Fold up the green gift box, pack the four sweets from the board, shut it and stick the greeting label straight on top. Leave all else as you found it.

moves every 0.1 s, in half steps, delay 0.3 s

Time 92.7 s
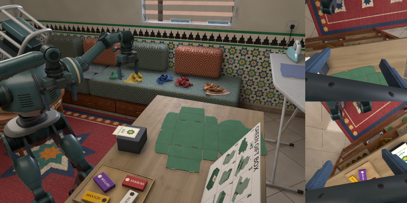C528 R402617468500600500570500571110e343574423 L464621556500600499570500571110e427586619

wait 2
L503506500498498499500
L504512498497496500500e504514505
L505522496494494501500e510530507
L507530493493492500500e514542508
L508536486491490499500e517548507
L506542477491490499500e523554502
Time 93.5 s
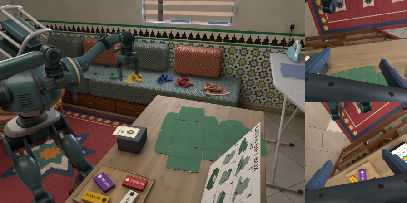C528 R402617468500600500570500571110e343574423 L465622556500600498569501573110e427587619

L506544467490490497500e530562497
L506546455490492497500e535564489
L504542439488494496500e542558476
L500538428489496495500e547556469
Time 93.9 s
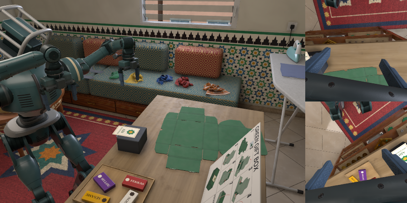C528 R402617468500600500570500571110e343574423 L466631553501600492564506577110e431597621

L495530418489498492500
L491522410489502487500e551544450
Re500496500 L488512407491504486500e548528443
L482504408490506483500e548514441
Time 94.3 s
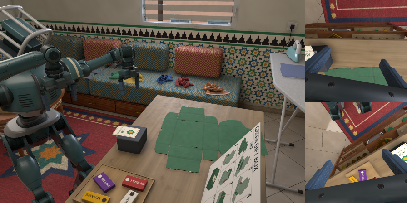C528 R402617468500600500570500571110e343574423 L467639539505599484561510579110e439610616

L479494406490506480500e547504435
Re499498502 L475490411492506480500e541492436
Re500500503 L477486426493506483500e531484443
L477484436493506483500e525482449
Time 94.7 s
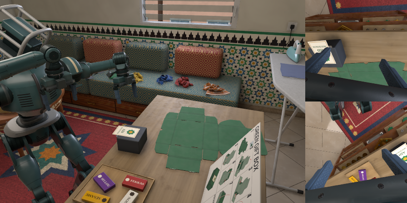C528 R402617468500600500570500571110e343574423 L464641520515596477564509576110e449616605

L480484449494506484500e519478457
L485486459496506485500e515482466
L487490471495504489500e509486474
L491494481497502493500e506492485
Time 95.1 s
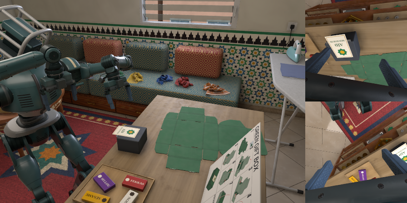C528 R402617468500600500570500571110e343574424 L459638505527592471568503574110e457614592

Le502492494
hold
L500500500
hold
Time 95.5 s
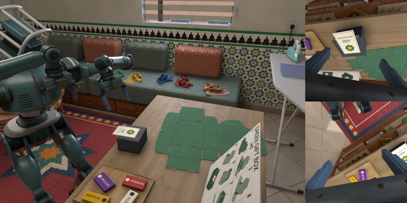C528 R402617468500600500570500571110e342574424 L457636500532589469570500572110e459610586

hold
R490514476497500498500 L504504501503510500466
R477528449493500493500 L512510501509520501500
R464544420489500487500 L520516502514532505500
R458552401488500486500 L526520504518542506500
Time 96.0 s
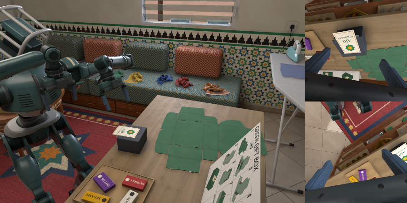C528 R402617468500600500570500571110e342574424 L457636500532589469570500571110e459610586

R453560390485500487500 L531524505521550505500
R452560389483500486500 L534526505524554505500
R451560391484500484500e393546460 L535526506525554506500
R452558389484500484500e391546471 L536524508525556506500
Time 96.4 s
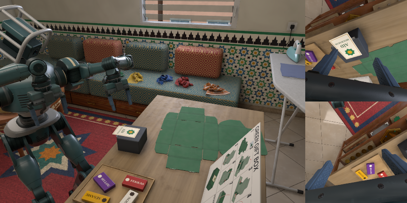C528 R394627450508599492570500571110e330579414 L461640500522593471586495551076e459611587

R452556392485500487500 L534524507525556506500
R455554398485500487500 L536524508525554506500
R462544419488500489500 L534524507523552506500
R474530444491500491500 L530518507519544504500
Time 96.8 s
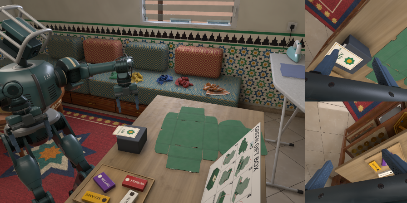C528 R384639427520596481570500572110e308589405 L469645502508598483599494512076e460613584

R488514472 L523514506515534503500
L516508504509522501500
L509504501504512501500
hold
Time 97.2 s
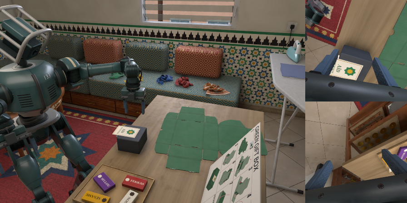C528 R377648412527593474570500572110e291599403 L475650503500600497597499477076e462614577

L500500500
hold
L500504500
L498526499
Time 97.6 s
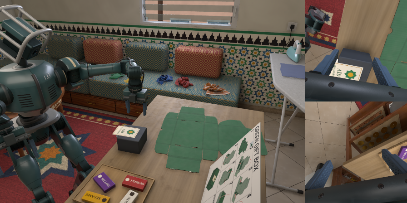C528 R377648411527593474570500572110e290600404 L477650503499600500595501469076e462614575

L498552499
L500570500
L500574500e499514509
L498570499e499514502
L499558494
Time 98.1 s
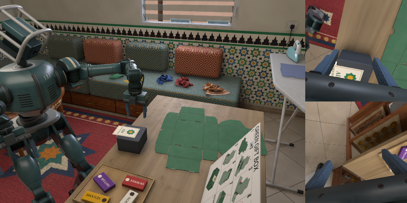C528 R377648411527593474570500572110e290600404 L476656503499600500595501470076e462616576

L494542484
L493524473
L486510458
L481502447
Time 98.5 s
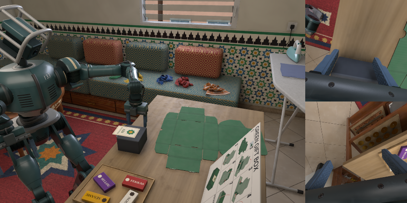C528 R377648411527593474570500572110e290600404 L476670503499600500595501470076e462619576

L482500440
L476500421
L471502413498502499500
L472502419
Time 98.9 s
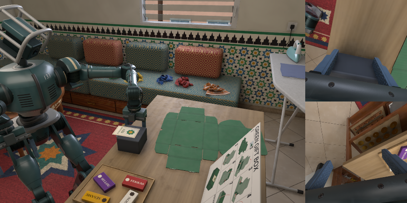C528 R377648412527593474570500572110e290600404 L475673497499600501596501470076e463621570

L474502427
L475500432
L479480453e498484462
L487456473
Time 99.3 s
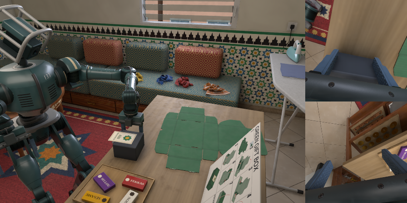C528 R377648412527593474570500572110e290600404 L471673485500600500596500471076e463622559

L495420496
L502398511
L503406512
L505434514
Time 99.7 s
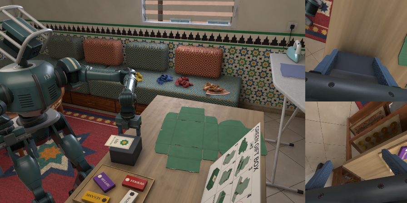C528 R377648411527593474570500572110e290600404 L469670477499600500596501471076e463620552

L503466510
hold
hold
L500500500
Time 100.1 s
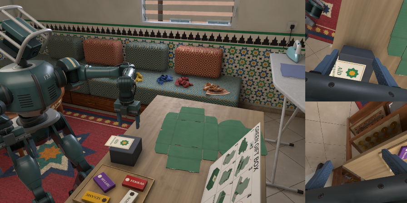C528 R377648411527593474570500572110e290600404 L469652479500600500595500470076e463613553

hold
B501502502
B503506504
B505511507
B507515510
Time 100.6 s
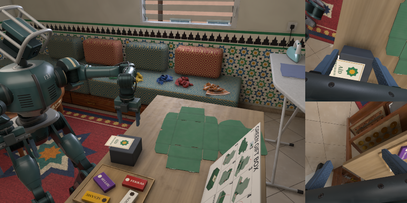C528 R377648411527593474570500572110e290600404 L469650480500600500595500470076e463612553

B508519514
B510522516
B511526519
B513530521
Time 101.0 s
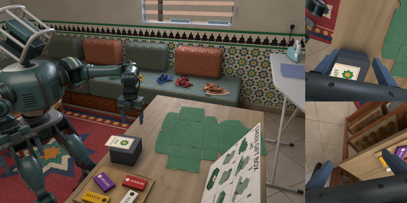C528 R383648413528593474568500573110e297600404 L474650484500600500596500471076e467612557

B514532523
B515534524
B516537526
B517539527
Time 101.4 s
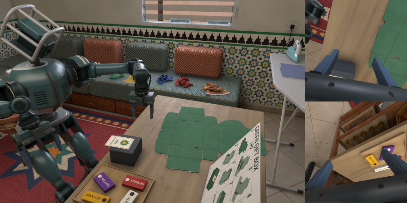C528 R400648421529593476564500577110e314600407 L487650496500600500597500477076e476612569

B517539528
B517539528
B517540528
B517540528
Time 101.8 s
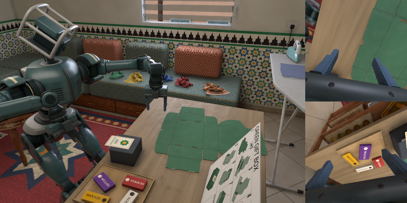C528 R423648432530593478558500581110e338600412 L504650514500600500599500484076e488612586

B517538527
B516537526
B515535525
B514533524
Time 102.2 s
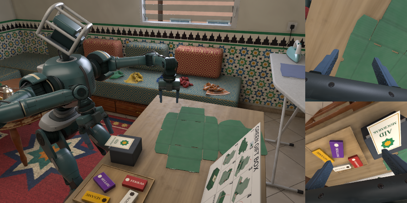C528 R447648447532593481552500586110e365600420 L521651535500600500600500492076e499612605

B513530522
B512527519
B511523516
B509520514
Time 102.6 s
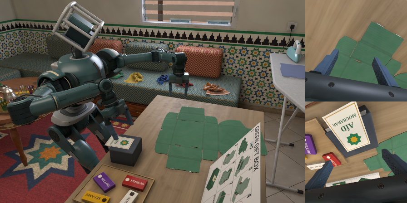C528 R468648461533593483545500589110e388600428 L535651555500600499600500500076e508612623

B507516511
B505512508
B503507505
hold
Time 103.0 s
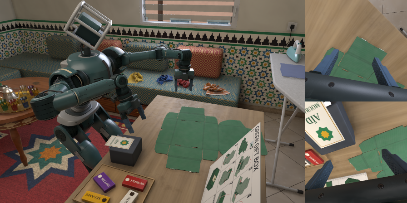C528 R482648472534593485541500591110e403600435 L544651569500600499600500505076e513612636

hold
hold
R525504489500500500460 L496504495497492498460
R554510477498500499460 L491508489494482495460
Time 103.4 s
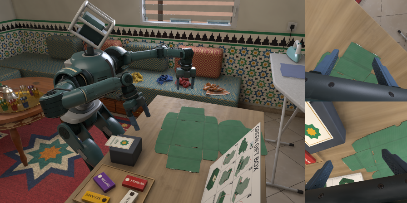C528 R486648476534593485539500592110e408600438 L547651574500600499600500506076e515612640

R580518464500500497460 L487512481487472493460
R600520454498500496460 L483514476484464491460
R613522449498500496460 L479518470481458489460
R617522446498500496460e571506524 L476520468478452486460
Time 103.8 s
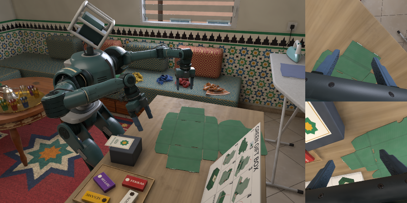C528 R491649474535593485539500592096e411600438 L546651573502600497599499512068e515613641

R617522446499500494460e577508530 L475520467478450486460
R616520448499498494460e576512535 L476520468478450486500
R616522448498498496460 L476520468479452488500
R615522447496500495460 L479518470478454489500
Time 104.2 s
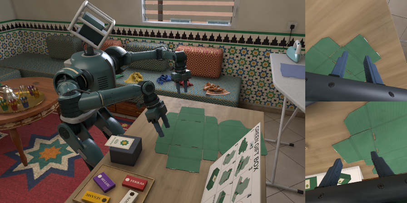C528 R513654463536592484539500592060e424602442 L542655567512598486591495541032e513616645

R607520454497500493467 L481516474483460490500
R594520459 L485516479486466492500
R569524469 L488520486489474495500
R548532478 L493528490491482496500e500510493
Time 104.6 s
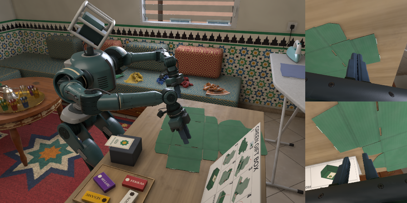C528 R537658452539591484539500592024e442606451 L537659560527594478570496571000e513620646

R529538487 L493536493495488496500
R516538494 L496538495497492498500
R507526497 L498528499
hold
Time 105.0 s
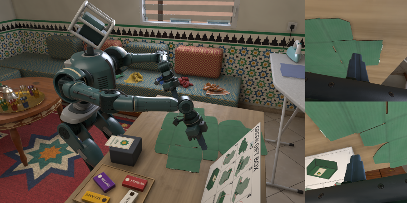C528 R552664446540590484538500592000e456612464 L534663557536590477555499584000e513623644

R500500500498500499500
R500500500
hold
hold
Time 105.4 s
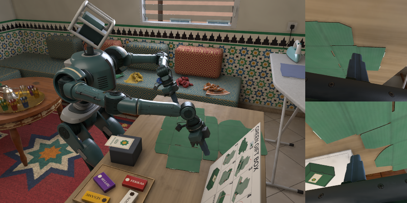C528 R555669445541590483538500592000e458615467 L534669556538590477552500586000e513625644

hold
hold
L502500501
hold
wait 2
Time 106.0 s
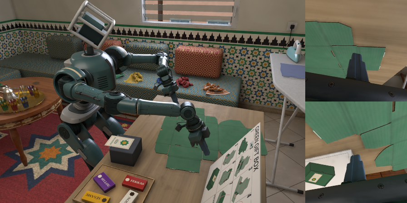C528 R555669445541590483538500592000e458615466 L534669556538590477552500586000e513625644

R503520500 L500520503
R503540500 L502538504
R503550502 L505546504
R503544502 L504538501498500499500
R500538503 L500534500
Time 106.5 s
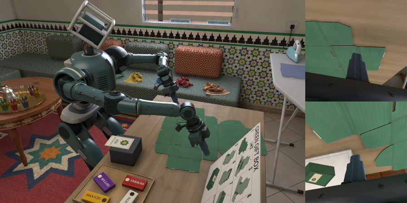C528 R555670445541589483538500592000e458616467 L534670556538590477552500586000e513626644

R499528502 L502526497
R494516508 L504516491
R491506516 L508506489
R484504526 L506502499500498500500
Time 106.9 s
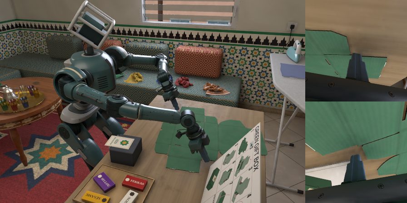C528 R555680445541590483538500592000e459621469 L535678557538589477552500586000e512630645

R479504536 L503502520500496500500
R469504549502496501500 L498502543500494500500
R460504562502494501500 L493502561500492500500e480488552
R457504567502494501500 L491502567500490500500
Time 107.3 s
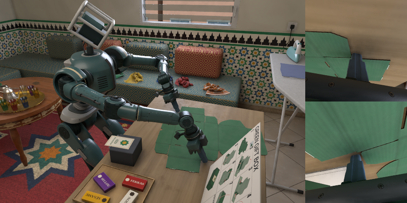C528 R553681448541589482539500592000e457621465 L536680556538589477551500586000e512630644

R457504567503494502500 L492502566502490501500
R455504569503492502500 L492502566502490501500
R457504570503492502500 L492502566502488501500
R457504573503492502500 L489502566500488500500
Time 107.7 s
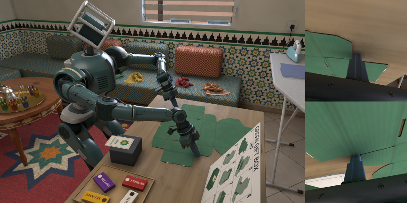C528 R546681458543589483536501593000e450617457 L535680566540589478547500588000e508629653

R457504573502492501500 L488502565500488500500
R457504573502492501500 L486502564502488501500
R457504573503490502500 L483502564502488501500
R458504576503490502500 L480502565500488500500
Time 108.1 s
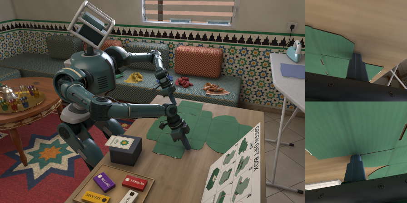C528 R537681471543589485532500595000e446615453 L533680580542589482539500592000e501627665

R458504576503490502500e502492501 L480502565499488502500
R459508571502490504500e503494502 L482502566500486503500
R459508567502490504500e505496506 L480502565503486507500
R460508565502490504500 L470504562504486515500e454484533
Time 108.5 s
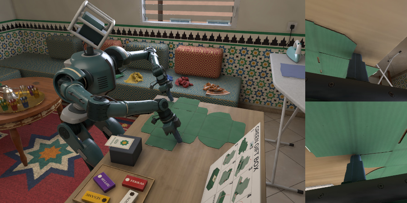C528 R529681485544589487527500596000e444614452 L530680594543589486531500595000e492624675

R462508564500490503500 L459504564505486524500
R463510562500490503500 L450504563507486527500
R464510560502490501500 L447504560506488529500
R464510560502490501500 L445504556505486528500
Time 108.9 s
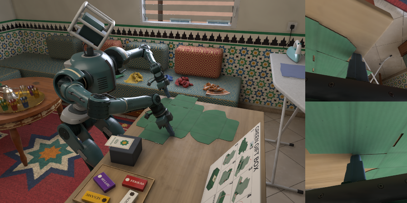C528 R521681498545589491520500598000e445612453 L525680607540591491522501598000e482620684

R465512559502492504500 L447504553502486524500
R476512540502494504500 L465500539502492514500
L484502526
L498510513
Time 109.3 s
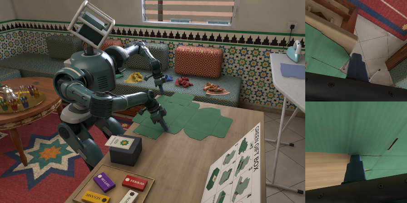C528 R515680508546589493515500599000e447611455 L515681618523597497514500599000e472615689

L502518504
L505516494
R497510508 L503508490500498503500
R485510528500494503500 L486502509500492510500
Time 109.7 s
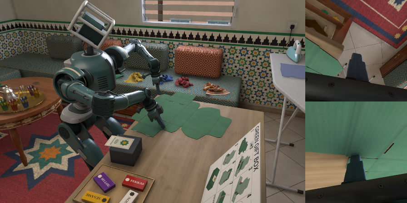C528 R511680514546589495512500599000e448611456 L509682626515599499509500600000e465613691

R471510551500490503500 L465500534500486517500e463492513
R469512554500490503500 L462500542500488517500
R475512541 L471500531501496513500
R485512524503496502500 L486500517
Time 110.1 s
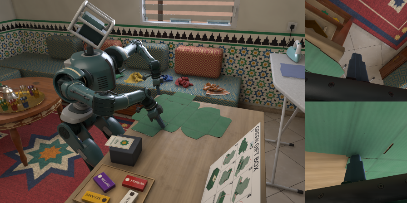C528 R510680516545589495511500599000e449611456 L508684626512599499506500600000e467613691

R493508513 L495496506
R500488500 L498472506
R502464494 L497446508
R503448490500502503500 L497436508498498503500
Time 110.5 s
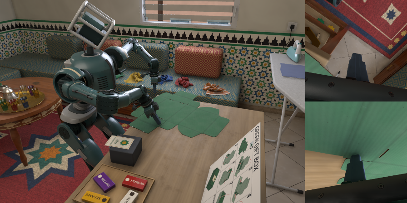C528 R505680524546589497506500600000e452611459 L502684633503600500501500600000e460611693

R493454493499502504540 L502444501496496505500
R482468502501506508540 L511460488493492510500
R466480510503508512540 L519476474491490516500
R444494519504514518540 L532488456486484522500
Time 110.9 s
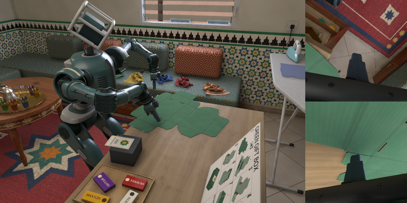C528 R505674523544590498506499600000e450608458 L501675634503600499501501600000e455610694

R426502528505518524540 L542496442480478528500
R402506538508522530540 L552498424475472534500
R387508544509526536540 L559498414472468539500
R391508542507526535536 L563496410470466542500
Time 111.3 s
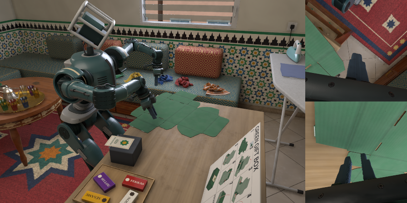C528 R498670525536593497512498599026e450605458 L505669629492599492493507600000e463612692

R402506540507524532500e519504521 L564494408470466542500
R423504531506518526500 L565494406470466542500e576524442
R449502520504512518500 L567494407471466541500
R474500509 L572490407469466539500
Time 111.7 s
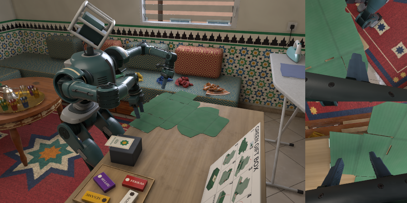C528 R476671533514599498530498595062e453606462 L517668612470590469468521592000e482618684

R492500504 L571490408468466541500
L571490408468464541500
L571490411471464541500
L573490409471466541500
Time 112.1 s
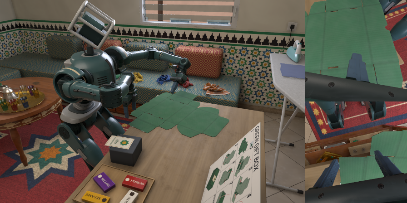C528 R465671538500600500539500592080e455606464 L531666592455568442440525576000e497624671

L575488409469466539500e530556421
L570490417470468538500e519562422
L563490430475472534500e508558427
L547492448482478524500e505544442
